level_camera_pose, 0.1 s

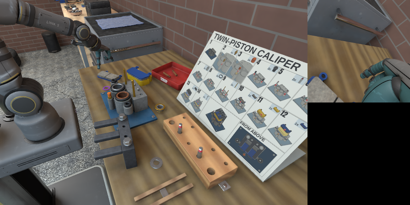R -253 375 811, 0 100 1, 52 -1 85, 60, tips 13 -10 103, 13 89 104, 5 37 64. Base. Camera 457, -2 62 79, 100 3 0
R437594453500600501552499585060t500500500i500500500m500500500 B500500500

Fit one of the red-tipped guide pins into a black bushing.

R437593452501600501553499585054t500505501i500490499m500500499
